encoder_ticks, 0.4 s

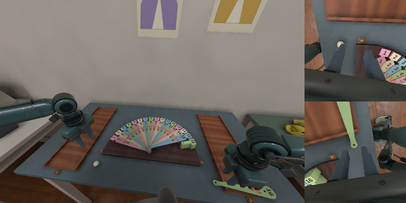R joints 99 70 -112 138 -99 78 -20, 300 -249 105, 1 0 -100, -100 3 -1, 25. L joints 102 77 -109 120 89 -82 121, 368 343 127, 0 0 -100, 98 -20 0, 38. Torso joints 389. Base. Camera 115 10 536, 83 10 -56, 11 -99 0
3173,2841,768,3617,925,2940,1825,25,3206,2930,806,3410,3056,1115,3419,38,389,0,0,2048

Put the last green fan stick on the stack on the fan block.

3174,2841,769,3616,926,2940,1825,25,3206,2930,806,3411,3055,1115,3420,38,389,3,1,2048
